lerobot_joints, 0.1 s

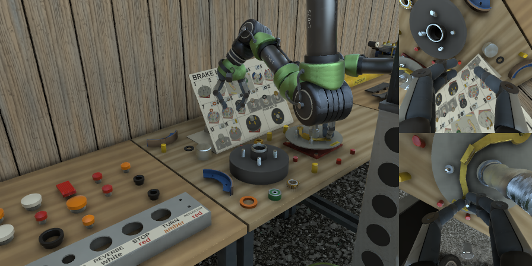R joints -20 -31 117 40 -99 72, 194 -100 70, -2 3 -100, 64 -77 -4, 1, tips 0 -9 144, 12 9 147, -12 9 147. L joints -18 -17 130 -32 -88 -131, 380 182 202, 0 0 -100, 80 60 0, 30, tips 0 24 145, 12 -23 147, -12 -23 147. Torso joints 805. Base. Camera -429 914 618, 73 -54 -43, -61 -79 -5
{"right_j1.pos": -19.7, "right_j2.pos": -31.4, "right_j3.pos": 116.6, "right_j4.pos": 40.1, "right_j5.pos": -99.4, "right_j6.pos": 71.8, "right_grip.pos": 1, "right_thumb_x.pos": 0.0, "right_thumb_y.pos": -8.7, "right_thumb_z.pos": 144.4, "right_index_x.pos": 11.5, "right_index_y.pos": 9.3, "right_index_z.pos": 146.9, "right_middle_x.pos": -11.5, "right_middle_y.pos": 9.1, "right_middle_z.pos": 146.5, "left_j1.pos": -18.4, "left_j2.pos": -17.1, "left_j3.pos": 130.1, "left_j4.pos": -31.9, "left_j5.pos": -88.0, "left_j6.pos": -130.7, "left_grip.pos": 24, "left_thumb_x.pos": 0.0, "left_thumb_y.pos": 24.1, "left_thumb_z.pos": 145.1, "left_index_x.pos": 11.5, "left_index_y.pos": -22.9, "left_index_z.pos": 146.6, "left_middle_x.pos": -11.5, "left_middle_y.pos": -23.1, "left_middle_z.pos": 146.7, "t1.pos": 804.6, "forward.pos": 0.0, "left.pos": 0.0, "turn_left.pos": 0.0}

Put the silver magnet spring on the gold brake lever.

{"right_j1.pos": -19.8, "right_j2.pos": -31.5, "right_j3.pos": 116.5, "right_j4.pos": 40.1, "right_j5.pos": -99.3, "right_j6.pos": 71.7, "right_grip.pos": 0, "right_thumb_x.pos": 0.0, "right_thumb_y.pos": -6.9, "right_thumb_z.pos": 143.7, "right_index_x.pos": 11.5, "right_index_y.pos": 8.3, "right_index_z.pos": 146.9, "right_middle_x.pos": -11.5, "right_middle_y.pos": 8.1, "right_middle_z.pos": 146.5, "left_j1.pos": -18.4, "left_j2.pos": -17.1, "left_j3.pos": 130.1, "left_j4.pos": -31.9, "left_j5.pos": -88.0, "left_j6.pos": -130.7, "left_grip.pos": 24, "left_thumb_x.pos": 0.0, "left_thumb_y.pos": 23.5, "left_thumb_z.pos": 144.9, "left_index_x.pos": 11.5, "left_index_y.pos": -23.2, "left_index_z.pos": 146.7, "left_middle_x.pos": -11.5, "left_middle_y.pos": -23.4, "left_middle_z.pos": 146.7, "t1.pos": 804.5, "forward.pos": 0.0, "left.pos": 0.0, "turn_left.pos": 0.0}
